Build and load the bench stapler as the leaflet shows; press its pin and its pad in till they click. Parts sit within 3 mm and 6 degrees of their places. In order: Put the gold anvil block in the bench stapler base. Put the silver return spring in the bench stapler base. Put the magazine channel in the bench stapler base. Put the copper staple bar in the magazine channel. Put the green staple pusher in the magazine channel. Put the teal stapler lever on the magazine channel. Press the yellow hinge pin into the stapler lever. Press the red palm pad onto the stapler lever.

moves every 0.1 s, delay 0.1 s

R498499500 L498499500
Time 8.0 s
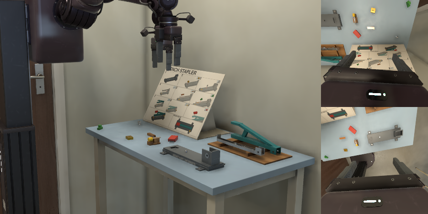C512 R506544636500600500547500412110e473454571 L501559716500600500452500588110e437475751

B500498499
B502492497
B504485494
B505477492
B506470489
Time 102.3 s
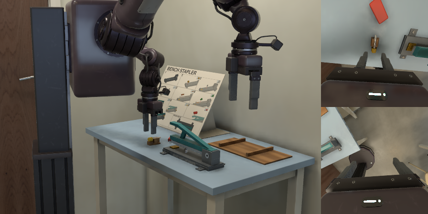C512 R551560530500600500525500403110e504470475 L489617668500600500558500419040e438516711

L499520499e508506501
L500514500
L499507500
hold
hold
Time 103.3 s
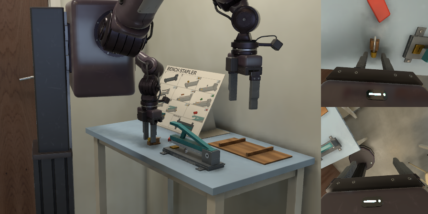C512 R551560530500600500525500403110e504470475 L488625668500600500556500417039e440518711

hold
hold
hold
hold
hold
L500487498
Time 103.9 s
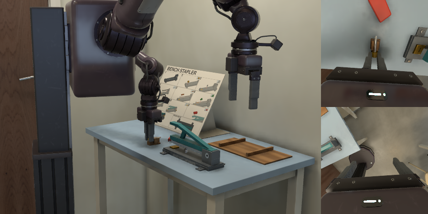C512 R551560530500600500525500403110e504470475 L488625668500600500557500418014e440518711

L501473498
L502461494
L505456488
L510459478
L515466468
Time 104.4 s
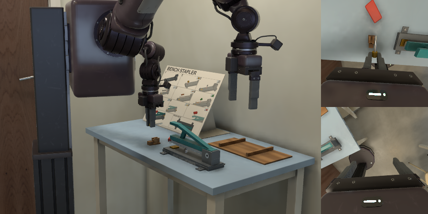C512 R551560530500600500525500403110e504470475 L491605663501600500557499418014e440515711

Re501500501 L519478460500501501500e565486498
L521489454e576480490
L522495453e577478480
L521498453e572480471
L521499453e564488466
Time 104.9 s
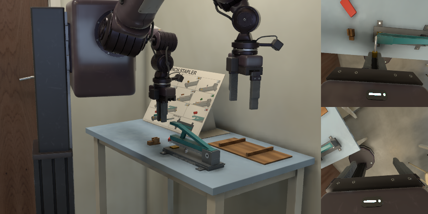C512 R552560530500600500525500403110e504470475 L504599636500600500556501417014e479505702

L521499453e557494461
L520500453e550489458
L521500453500501500500e545489454
L522499453e538496455
L521500454e531503458
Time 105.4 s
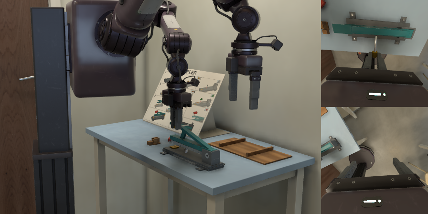C512 R551560530500600500525500403110e504470475 L515599612499600501555501417014e506501678

L521503455499501499500e526506458
L520508457e522508458
L515521466
L510533476
L505533489
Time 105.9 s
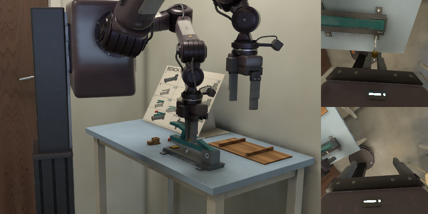C512 R551560530500600500525500403110e504470475 L525610590499600500555501416014e517508657

L501526498e503521495
L499519502e502518499
L498514502
L499508501
L499504500
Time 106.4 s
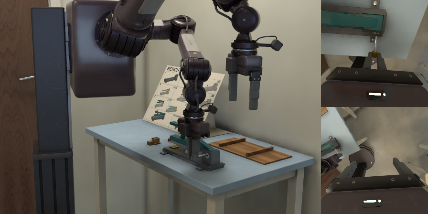C512 R551560530500600500525500403110e504470475 L525618590500600500555500416014e518515655

hold
hold
L499500501
hold
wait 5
L498499502
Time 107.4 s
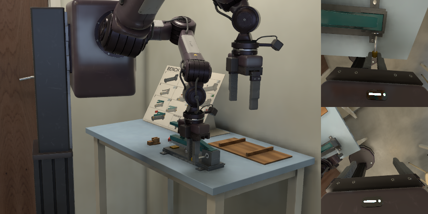C512 R551560530500600500525500403110e504470475 L525619590500600500555500416014e518516655

hold
hold
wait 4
L500499502500499500500
L501499503
L502500503
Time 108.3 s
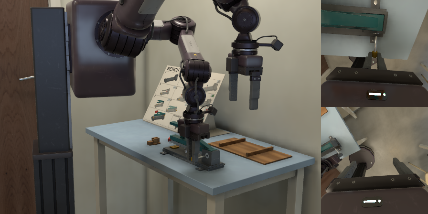C512 R551560530500600500525500403110e504470475 L525619591500600500555500417014e517516656

L502500503
L503499504
L505499505
L506500506
L506500506
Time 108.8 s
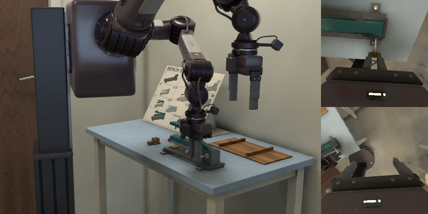C512 R551560530500600500525500403110e504470475 L528619592500600500555500417014e517516657

L506499506
L507499506
L509499507
L510499508
L510499508
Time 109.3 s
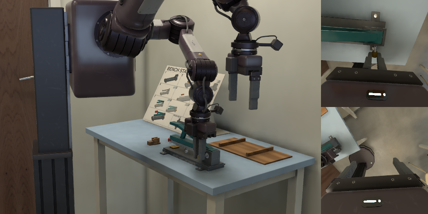C512 R551560530500600500525500403110e504470475 L531619595499600500555500417014e517515659

L512500509
L512500509
L510500508
L508500507
L506500505
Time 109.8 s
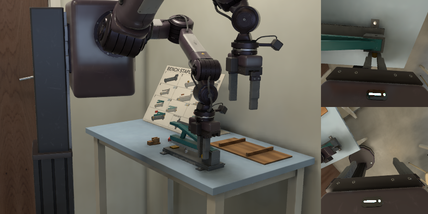C512 R551560530500600500525500403110e504470475 L535619598499600499555500417014e516515660

hold
hold
L503500503
L501500502
L499500500
